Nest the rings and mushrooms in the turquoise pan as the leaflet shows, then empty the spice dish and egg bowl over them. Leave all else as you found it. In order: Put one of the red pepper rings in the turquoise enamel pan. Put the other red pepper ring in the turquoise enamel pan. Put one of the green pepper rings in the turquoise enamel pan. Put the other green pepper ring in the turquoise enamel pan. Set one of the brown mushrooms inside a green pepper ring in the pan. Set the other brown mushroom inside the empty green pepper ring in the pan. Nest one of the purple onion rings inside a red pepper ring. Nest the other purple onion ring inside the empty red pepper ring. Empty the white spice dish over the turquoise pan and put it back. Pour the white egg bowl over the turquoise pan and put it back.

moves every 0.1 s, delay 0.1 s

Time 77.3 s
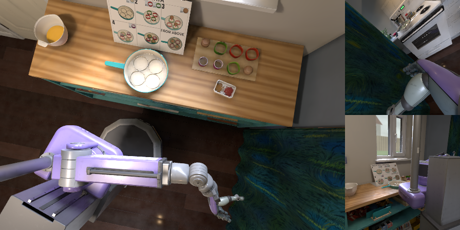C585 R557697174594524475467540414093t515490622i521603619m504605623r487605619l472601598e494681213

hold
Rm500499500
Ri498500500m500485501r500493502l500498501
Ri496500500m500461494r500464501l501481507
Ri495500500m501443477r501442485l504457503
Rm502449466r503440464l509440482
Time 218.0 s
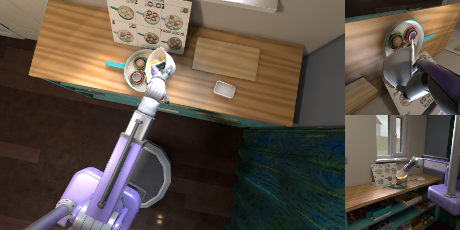C585 R490730328563543565427561530000t516541622i521553621m504553623r488554619l473550606e468689267

hold
R500498499
R500498499501500500500
R500498499501500499500
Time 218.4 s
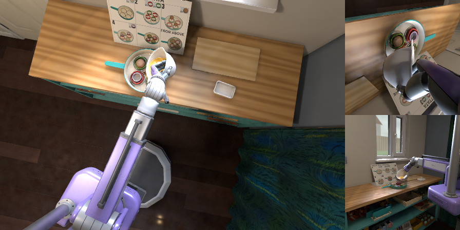C585 R490729328564542565428562530000t516541622i521553621m504553623r488554619l473550606e467689267

R500498499500500499500
R500498499500500499500
hold
R499498498
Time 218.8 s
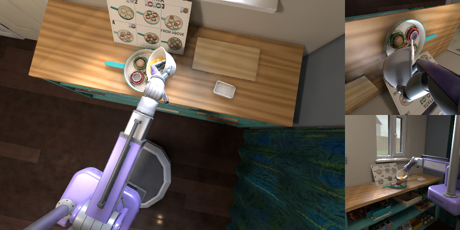C585 R490729328564541565429564530000t516541622i521553621m504553623r488554619l473550606e466690267

R499498498500500499500
hold
R499498499500500499500
hold
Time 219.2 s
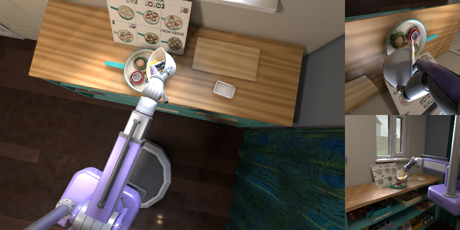C585 R490729328565540564430565530000t516541622i521553621m504553623r488554619l473550606e466690267

R499498499501500499500
hold
R499498498500500499500
hold
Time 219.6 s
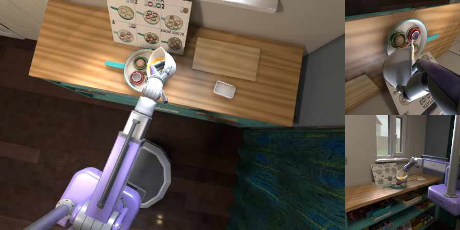C585 R489729328566539565431566530000t516541622i521553621m504553623r488554619l473550606e465690267

R499498499500500499500
R499498499
hold
R500498498500500499500
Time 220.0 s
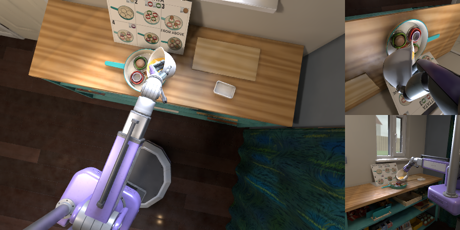C585 R489729328566538564433568530000t516541622i521553621m504553623r488554619l473550606e464690267

R499498498
R499498498501500499500
hold
R500498499500500499500
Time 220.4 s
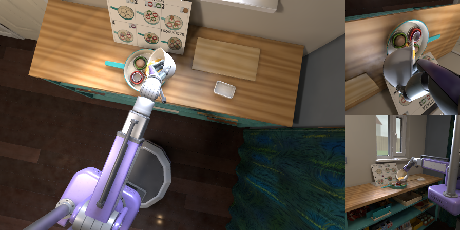C585 R488729328567537564434569530000t516541622i521554621m504553623r488554619l473550606e463690267

R499498499
R499498499500501499500
R499498498
hold
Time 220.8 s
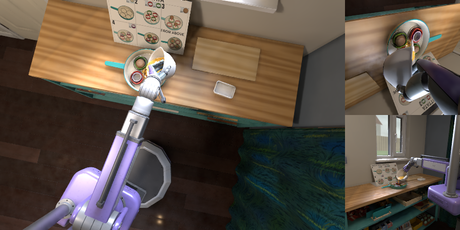C585 R488729328568536564435570530000t516541622i521553621m504553623r488554619l473550606e462690267

R499498498500500499500
R499498499
hold
R500498499501500500500
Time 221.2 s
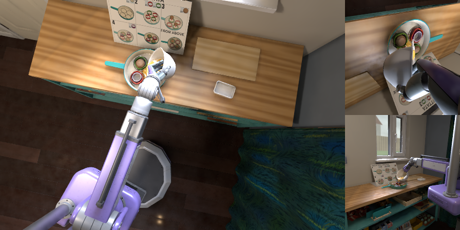C585 R488729328569535564436571530000t516541622i521554621m504553623r488554619l473550606e461690267

R499498498501500499500
hold
R499498499500500499500m501484491r500496498
hold
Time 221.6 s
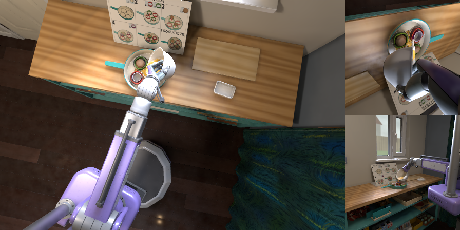C585 R487728328569534564437572530000t516541622i521554621m504552623r488554619l473550606e460690267

R500498499500500499500
R500499498t503532480m501483490r500497499
hold
R500498498
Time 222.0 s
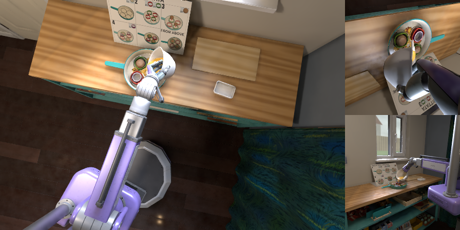C585 R487728328570533564439573530000t516541621i521554621m504552623r487554619l473550606e460690267

Rm500484491
hold
hold
hold
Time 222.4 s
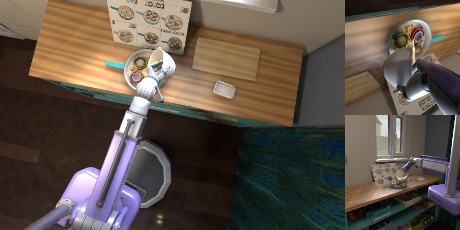C585 R487728328570533564439573530000t516541621i521554621m505553623r487554619l473550606e459690267

hold
hold
hold
hold
